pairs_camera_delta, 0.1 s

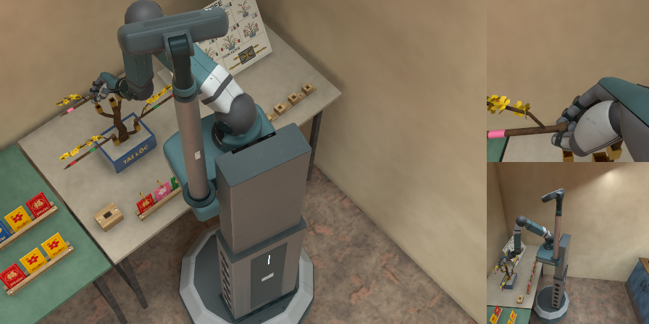R -478 -210 2207, -65 52 55, -26 -83 49, 8, tips 16 35 125, 21 57 126, 4 59 126. Base. Camera 2172, -1 -48 -88

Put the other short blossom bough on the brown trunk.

position x=+1 y=+0 z=+3 rotation rx=+1.0 ry=-0.4 rz=+0.2 grip=-8 thumb thumb_x=+1 thumb_y=+14 thumb_z=-5 index index_x=-1 index_y=-8 index_z=-3 middle middle_x=-1 middle_y=-4 middle_z=-2 | base forward=+0 left=+0 turn_left=+0.0
